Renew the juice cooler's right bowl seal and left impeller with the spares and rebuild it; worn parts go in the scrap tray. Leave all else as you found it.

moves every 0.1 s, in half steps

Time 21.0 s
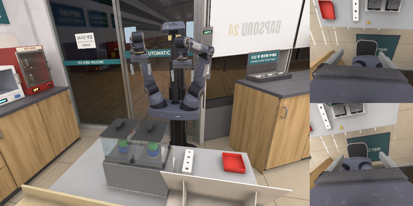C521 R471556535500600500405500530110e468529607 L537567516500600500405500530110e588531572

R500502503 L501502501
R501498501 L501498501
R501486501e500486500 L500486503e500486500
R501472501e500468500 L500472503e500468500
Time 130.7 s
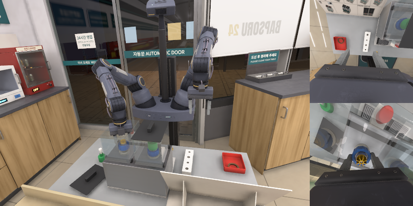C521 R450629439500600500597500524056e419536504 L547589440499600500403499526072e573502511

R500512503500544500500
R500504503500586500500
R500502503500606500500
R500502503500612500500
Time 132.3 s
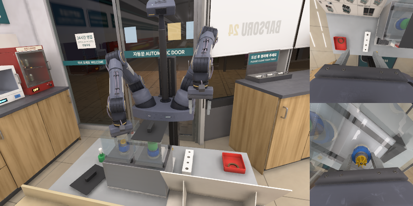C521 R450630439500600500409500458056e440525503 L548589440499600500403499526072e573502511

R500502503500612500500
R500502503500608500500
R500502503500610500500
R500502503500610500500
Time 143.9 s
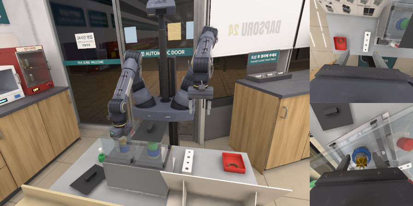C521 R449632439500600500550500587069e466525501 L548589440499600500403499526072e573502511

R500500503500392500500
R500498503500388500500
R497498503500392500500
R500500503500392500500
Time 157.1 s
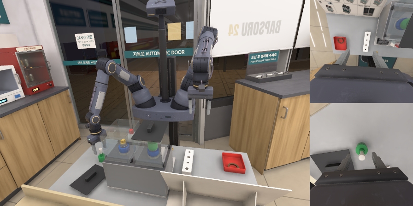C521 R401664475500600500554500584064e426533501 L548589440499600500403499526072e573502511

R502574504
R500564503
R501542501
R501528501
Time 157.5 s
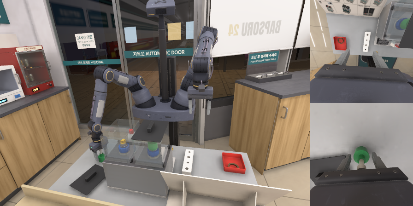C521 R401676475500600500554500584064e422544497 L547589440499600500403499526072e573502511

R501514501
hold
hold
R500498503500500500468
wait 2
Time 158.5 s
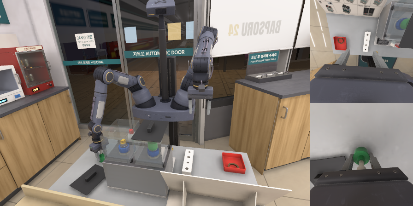C521 R401677475500600500554500584046e422545496 L547589440499600500403499526072e573502511

hold
hold
hold
R501484501
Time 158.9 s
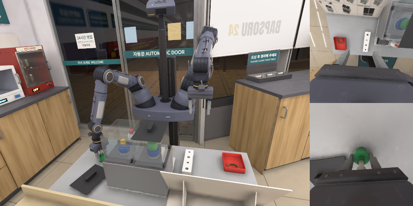C521 R401677475500600500554500584046e422545496 L547589440499600500403499526072e573502511

R501464501
R506434497501496501500
R512412492501492501500
R518396489500490500500
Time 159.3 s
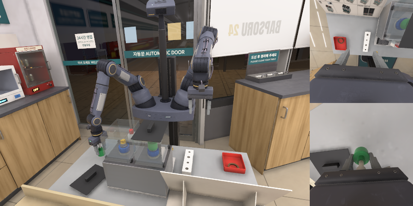C521 R402661474500600500551500586046e427535500 L548589440499600500403499526072e573502511

R519396488500490500500
R519396488500488500500
R521396486500488500500
R524398486500488500500
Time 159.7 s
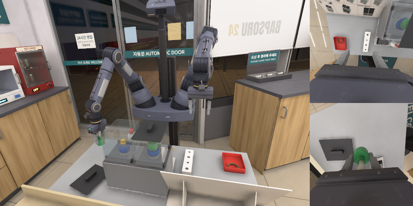C521 R407639471500600500543500590046e435520509 L548589440499600500403499526072e573502511

R526398483500486500500
R529400480501482501500
R533400476501480501500
R539402473500476500500
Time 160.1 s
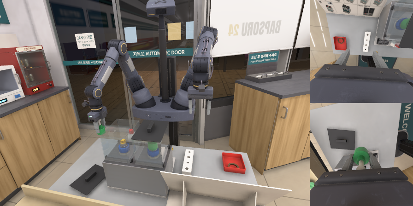C521 R413618466499600500531500595046e442510520 L548589440499600500403499526072e573502511

R543408471501474499500
R545410468501474499500
R547410467500474500500
R543420471500476500500
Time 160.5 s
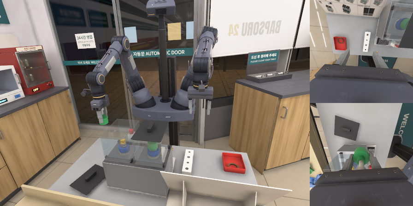C521 R423598459499600500512500599046e446505526 L548589440499600500403499526072e573502511

R537428474500478500500
R530448479500482500500
R523470483500484500500
R530486479500480500500
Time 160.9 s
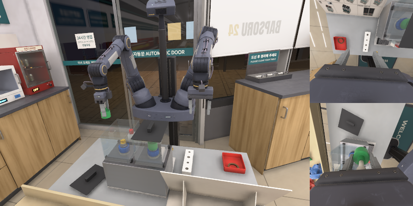C521 R429588454499600500498500600046e448504528 L548589440499600500403499526072e573502511

R543496471499474499500
R554500462499470499500
R554502462500468500500
R547502467500472500500
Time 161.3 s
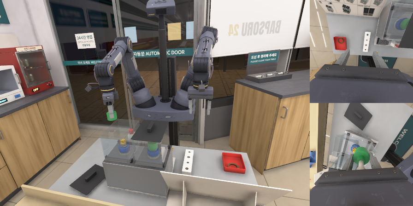C521 R440588446500600500475499597046e451507523 L548589440499600500403499526072e573502511

R536504476500478500500
R526518483500484500500
R519536488499488499500
R521564486499486499500
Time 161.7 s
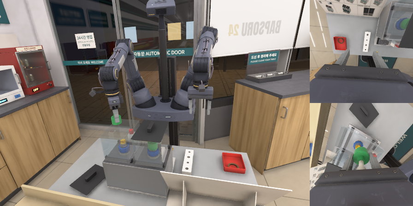C521 R445594441500600500464500593046e453509518 L548589440499600500403499526072e573502511

R526584483500484500500
R522588485499488501500
R515578492497492500500
R506552500499496499500
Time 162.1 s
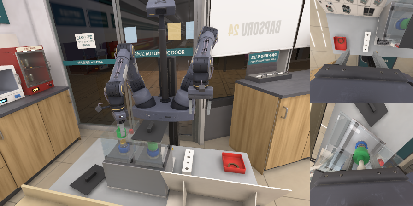C521 R450611439500600500457500590046e455515510 L548589440499600500403499526072e573502511

R501532501
R500516503500500500500
hold
hold
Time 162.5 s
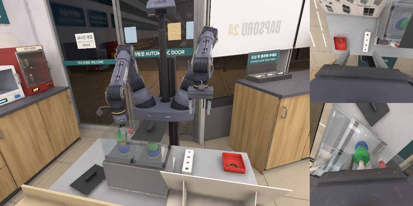C521 R450614439500600500456500590046e455517508 L548589440499600500403499526072e573502511

hold
hold
hold
hold
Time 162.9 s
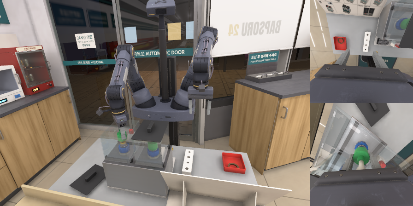C521 R450614439500600500456500590046e455517509 L548589440499600500403499526072e573502511

R500510503
R502522504
R502528504
R500528503
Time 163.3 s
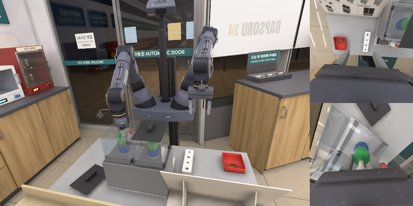C521 R450619439500600500456500590046e455518507 L548589440499600500403499526072e573502511

R500528503
R500526503
R500522503
R500522503
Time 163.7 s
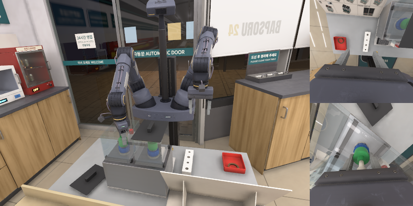C521 R450623439500600500456500590046e455520505 L548589440499600500403499526072e573502511

R500524503
R499530501
hold
R499530501
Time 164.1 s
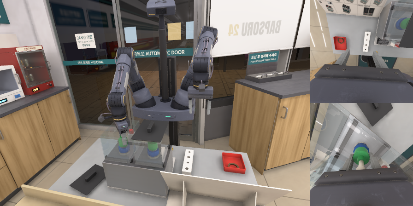C521 R450623439500600500456500590046e455520505 L548589441499600500403499526072e573502511

hold
hold
R499522501
R499514501
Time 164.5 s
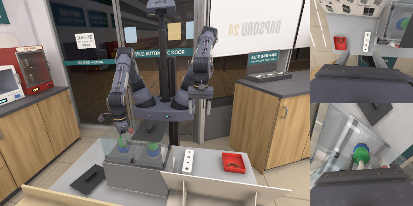C521 R450623439500600500456500590046e455521505 L548589440499600500403499526072e573502511

R499508501
R499502501500500500518
hold
R499500501
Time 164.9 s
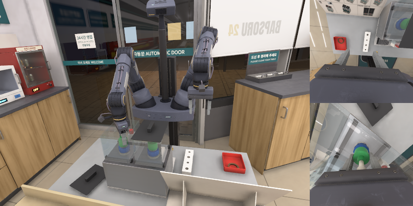C521 R450623439500600500456500590046e455520505 L548589440499600500403499526072e573502511

hold
hold
hold
R502498504
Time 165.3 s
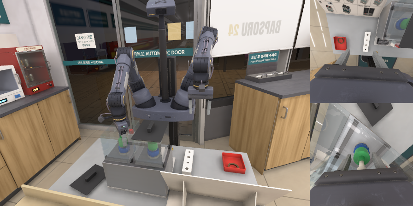C521 R450623439500600500456500590064e455520505 L548589440499600500403499526072e573502511

R500484503
R500466503
R500436503
R500412503
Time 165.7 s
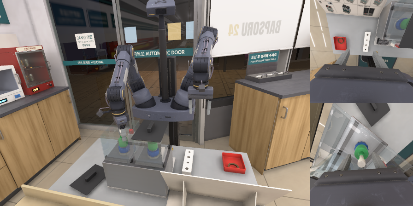C521 R450613439500600500456500590064e455517508 L548589440499600500403499526072e573502511

R500404503
R499412504500500500476
R490430502500496500500
R477448501500492500500
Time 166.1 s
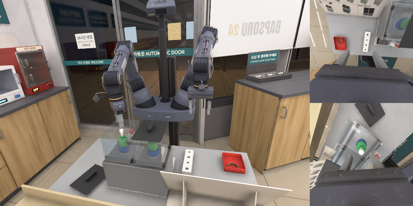C521 R448596439500600500455500589047e454512514 L548589440499600500403499526072e573502511

R453468500500484500500
R432482500500478500500
R409492498500470500500
R401502498500466500500
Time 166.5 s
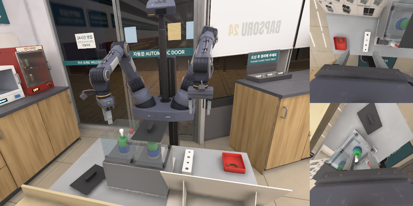C521 R433592437500600500439500579040e447513514 L548589440499600500403499526072e573502511

R401520498500468500500
R415538498500472500500
R431562499500478500500
R448582501499482501500
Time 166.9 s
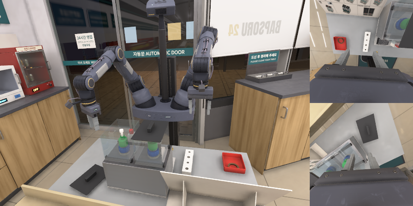C521 R416602436500600500425500567040e437518511 L548589440499600500403499526072e573502511

R459596500499486501500
R466602501500488500500
R469600501500490500500
R469600501499490501500
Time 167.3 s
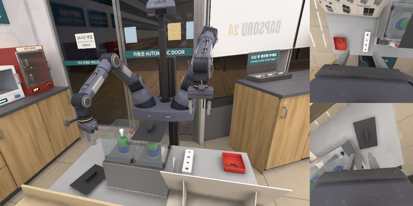C521 R408623436500600501420500559040e432527504 L548589440499600500403499526072e573502511

R469602501499490501500
R469602501500490500500
R469602501500490500500
R469600501499490501500
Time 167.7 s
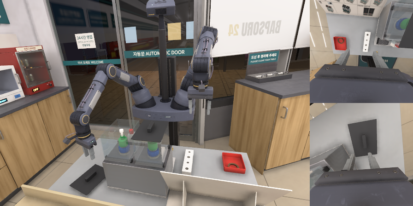C521 R401645435500600501415500553040e426540497 L547589440499600500403499526072e573502511

R472588501497490500500
R477574501499492499500
R486552501500496500500
R493532502499498501500
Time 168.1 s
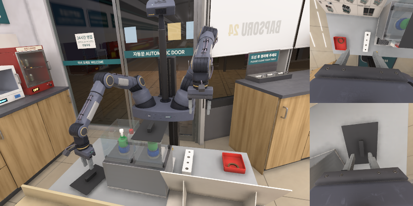C521 R397660435500600500413500549040e422552494 L547589440499600500403499526072e573502511

R497512503
hold
hold
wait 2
R500510503
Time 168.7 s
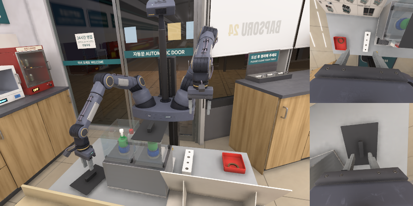C521 R397661435500600500413500549040e421553493 L548589440499600500403499526072e573502511

R500526503
R500546503
R501558501
R501556501
